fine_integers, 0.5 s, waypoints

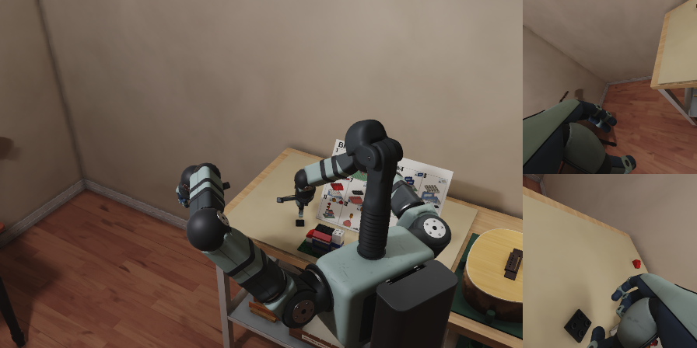R 615 -171 66, 1 -1 -100, 84 -54 1, 27, tips 13 12 91, 13 66 91, 5 37 62, -8 34 56. L 512 273 331, 0 0 -100, -100 8 0, 45, tips 13 -11 104, 20 -68 105, 5 -68 105, -8 -34 55. Base. Camera -671 702 1335, 71 -40 -58, -50 -87 -2
61538,-17102,6601,27473,15017,4,2686,1300,1209,9091,1322,6647,9119,541,3661,6243,-829,3374,5570,51218,27305,33146,-21271,23068,19,4478,1284,-1068,10417,1977,-6788,10521,479,-6824,10527,-831,-3355,5536,0,0,0

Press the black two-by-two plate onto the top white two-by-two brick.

61155,-16800,940,27474,15018,-8,2721,1296,1198,9089,1324,6656,9153,539,3730,6247,-828,3375,5601,51222,27299,33139,-21271,23066,30,4507,1295,-991,10417,1974,-6837,10519,476,-6831,10524,-833,-3354,5547,1,-11,1
